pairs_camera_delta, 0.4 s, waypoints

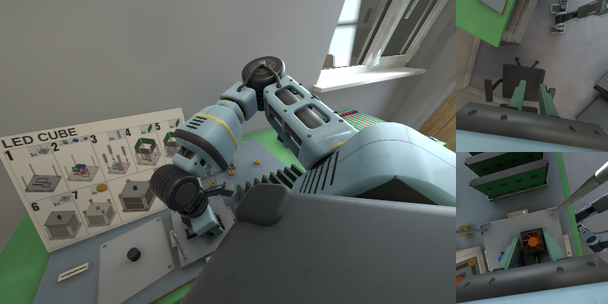R -37 200 436, 31 65 70, 43 56 -71, 47. L -395 324 -96, 0 79 62, 65 47 -59, 26. Base. Head -55 38. Camera 1279, 0 -79 -62

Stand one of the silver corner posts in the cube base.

R: position x=+0 y=-18 z=-15 rotation rx=+0.0 ry=+0.0 rz=+0.1 grip=+1 | L: position x=+0 y=+0 z=+0 | base forward=+0 left=+0 turn_left=+0.0
